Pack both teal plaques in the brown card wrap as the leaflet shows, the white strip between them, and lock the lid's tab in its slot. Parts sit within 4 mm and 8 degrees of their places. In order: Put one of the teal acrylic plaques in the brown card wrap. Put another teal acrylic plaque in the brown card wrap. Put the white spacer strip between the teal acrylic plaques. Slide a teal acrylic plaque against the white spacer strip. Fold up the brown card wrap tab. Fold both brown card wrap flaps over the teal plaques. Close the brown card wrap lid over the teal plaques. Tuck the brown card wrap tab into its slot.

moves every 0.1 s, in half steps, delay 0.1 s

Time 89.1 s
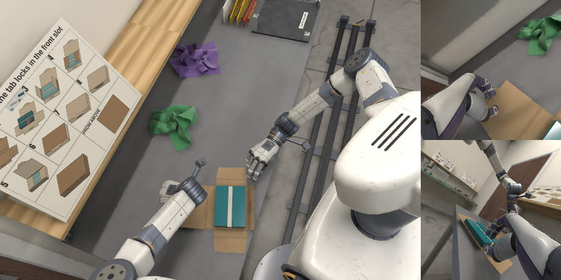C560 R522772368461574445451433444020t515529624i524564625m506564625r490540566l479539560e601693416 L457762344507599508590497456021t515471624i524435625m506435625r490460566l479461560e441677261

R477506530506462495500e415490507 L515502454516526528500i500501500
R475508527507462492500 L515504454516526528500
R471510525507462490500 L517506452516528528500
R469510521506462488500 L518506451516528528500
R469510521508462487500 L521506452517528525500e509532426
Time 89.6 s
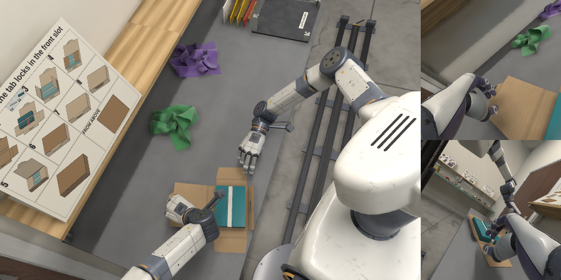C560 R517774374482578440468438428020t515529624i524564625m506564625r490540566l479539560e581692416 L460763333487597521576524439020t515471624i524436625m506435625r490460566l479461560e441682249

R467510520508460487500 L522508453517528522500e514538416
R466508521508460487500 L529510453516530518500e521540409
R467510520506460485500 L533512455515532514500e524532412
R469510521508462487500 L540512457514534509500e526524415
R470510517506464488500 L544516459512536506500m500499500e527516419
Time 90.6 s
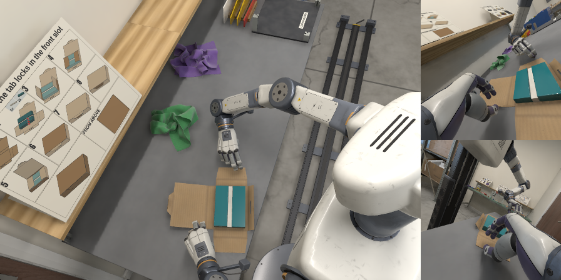C560 R508777381521582447495447415020t515529624i524564625m506564625r490540566l479539560e548700399 L477768315490587548533549419020t515471624i524436625m506436625r490460566l479461560e451691216

L566524465506542491500
L566524465507540490500e515508476
L566524465507540490500
L566526465504542489500
L563524467506540491500
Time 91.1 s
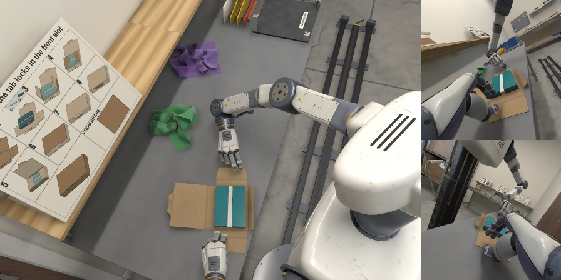C560 R508777381521582447495447415020t515529624i524564625m506564625r490540566l479539560e548700399 L494774306514584552509551415020t515471624i524436625m506436625r490460566l479461560e454692210

L541516479502528493500
hold
hold
hold
R500512497 L504510505
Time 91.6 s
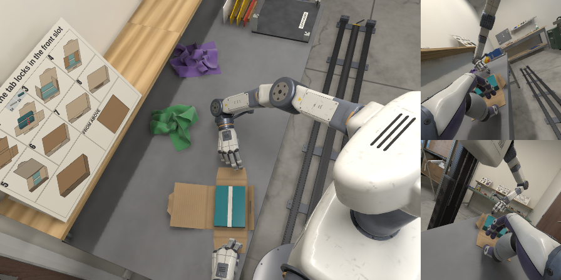C560 R508777381521582447495447415020t515529624i524564625m506564625r490540566l479539560e548700399 L503777302527582550495553415020t515471624i524436625m506436625r490460566l479461560e453692213

R500522493 L504520509
R499520488 L504520515
R498508487 L502508516
R498500481t500498501 L500500517
R500496480 L500496520t499504501
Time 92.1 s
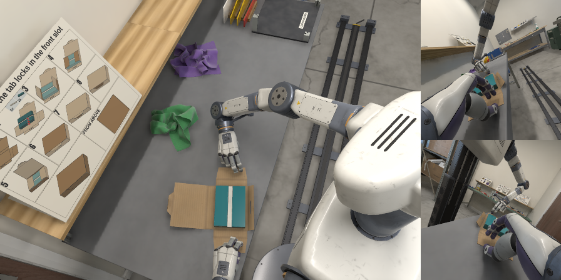C560 R508780379521582447495447415018t515531624i524564625m506564625r490540566l479539560e548701397 L504780304527582550495553415017t515468624i524436625m506436625r490460566l479461560e453695215

R498492481503498500500 L500490520498500501500
R501488484504498499500t499502500 L499486518496500501500
R501484484510500500500t499505499 L499482518490500500500
R500478483516500498500t499508499e525456536 L499478518484498502500t500494499
R499474478522500499500t499510498 L500474520478498501500t500490499
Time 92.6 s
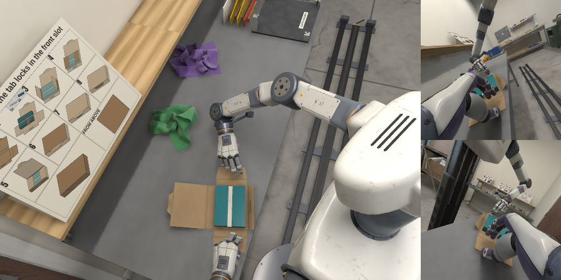C560 R508777377522585452495452412028t515521626i524564625m506564625r490540566l479539560e551693404 L503777307527585545495548412029t515480626i524436625m506436625r490460566l479461560e452694214

R499476476524500499500t499513498 L503474523476500501500t499487498e481478524
R499478473526500501500t499515497 L505474529476502501500t500485497e458462564
R499480468527500499500t500517497 L503476533473502501500t500483497e447446595
R500482480518502507500t500519496e528466524 L500480520480498510500t501480496e465462567
R504486502503506520500t500520496e555494529 L498484497500494523500t502477496e502496499
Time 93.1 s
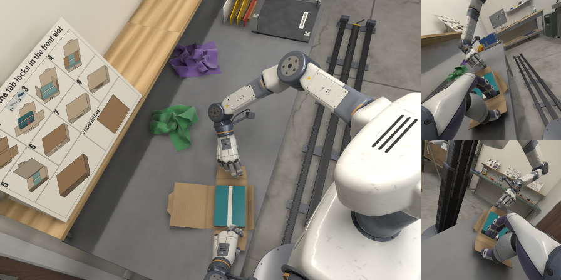C560 R507772373522593472494473404027t516522626i524564625m506564625r490540566l479539560e555680410 L504772311526593526495528404030t514481626i524436625m506436625r490460566l479461560e445685226

R510494523487510532500t499518496 L496494475515490534500t501478495e532532436
R510494530481512537500t498512497 L492496466524488535500t500483496e546540412
R510504530476510528500t498505498 L476504468527490525500t499499500e554534406
R512516529474506515500t499499500 L455516474530494513500t499509502e552522413
R512528526472502506500t500490502 L440530477528498504500t499512503
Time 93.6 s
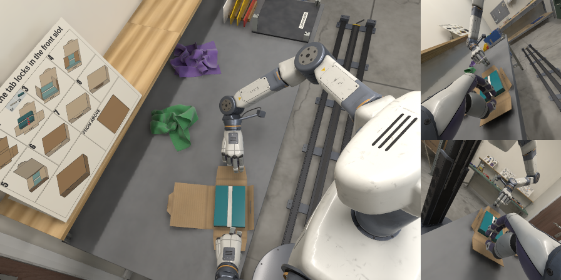C560 R508770377500593463494464407008t514542621i524564625m506564625r490540566l479539560e568684415 L501770307505593537495537407008t516459622i524435625m506436625r490460566l479461560e452691213

R510538517470500503500t501489503 L442540483530500500500
R508546511467500503500t501491502 L450544490532500499500
R508536504476500501500 L473534498526502498500
R504520502487500500500 L490516500
hold
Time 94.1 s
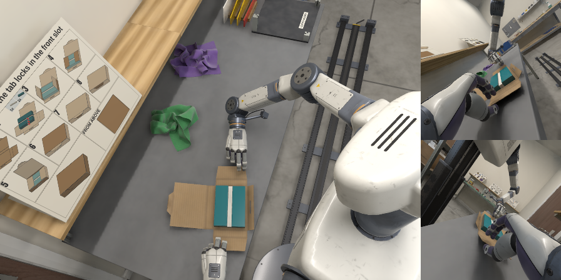C560 R511778380497581442495442419019t515530624i524564625m506564625r490540566l479539560e565699408 L489778304503582557495557418019t515470624i524435625m506436625r490460566l479461560e457695206

hold
hold
hold
hold
R498500501
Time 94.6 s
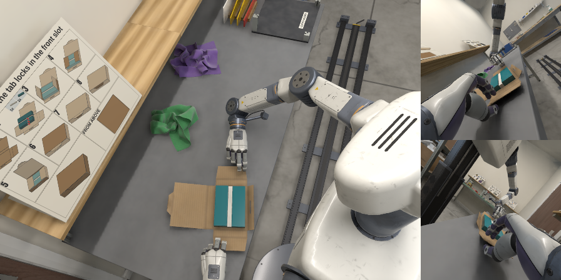C560 R511779380497581441495441419020t515530624i524564625m506564625r490540566l479539560e564700407 L489779304503581559495559419019t515470624i524435625m506436625r490460566l479461560e457696207

R498500501
hold
hold
R498492484t500499500i500501500m500501500 L498494514
R497482467t500496500i500504500m500504500 L499484528t500501500i500499500m500499501
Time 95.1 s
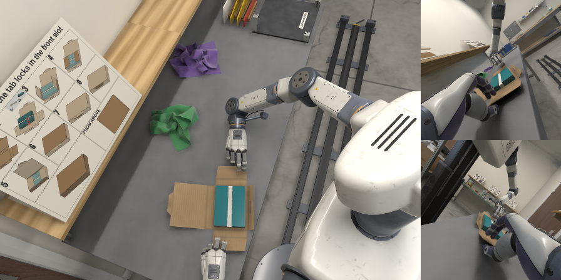C560 R511779380497581441495441419020t515529624i524564625m506564625r490540566l479539560e564701407 L489779304503581559495559419019t515470624i524435625m506436625r490460566l479461560e457696207

R499468458502500503500 L501470537
R499460463503500508500t500495500i500505500m500505500 L502464536497500500500t501503500i500498500m500498500
R502458463506500511500t500496500 L501460534m500498500
R501458462508500514500t500494500i500505500m500505500 L502460536496500501500t501503500i500497500m500497500
R503464458509502516500t500495500 L502464539493500500500t500502500
